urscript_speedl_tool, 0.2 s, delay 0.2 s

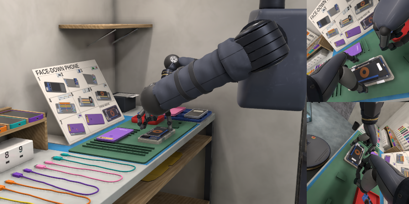R 53 372 1583, 0 100 0, -41 0 -91, 0, tips 17 39 106, 20 51 107, 7 44 69, -10 41 61, -22 40 55. L 12 391 1445, 1 100 1, 97 0 -24, 89, tips 15 6 124, 24 -96 127, 6 -100 125, -10 -40 66, -21 -39 60. Base. Camera 1291, 0 20 98, 100 0 0

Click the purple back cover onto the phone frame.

speedl(in_tool([0.000, 0.000, 0.000, 0.00, 0.00, 0.00]), a=5) # right
rq_move(255) # right
set_thumb([0.000, 0.000, 0.000]) # right
set_index([0.000, 0.000, 0.000]) # right
set_middle([0.000, 0.000, 0.000]) # right
set_ring([0.000, 0.000, 0.000]) # right
set_little([0.000, 0.000, 0.000]) # right
speedl(in_tool([-0.048, -0.194, -0.007, -0.01, -0.05, 0.26]), a=5) # left
rq_move(26) # left
set_thumb([-0.001, -0.014, 0.002]) # left
set_index([-0.003, -0.012, 0.000]) # left
set_middle([0.000, 0.010, 0.000]) # left
set_ring([0.000, 0.000, 0.000]) # left
set_little([0.000, 0.000, 0.000]) # left
set_base([0.000, 0.000, 0.00])
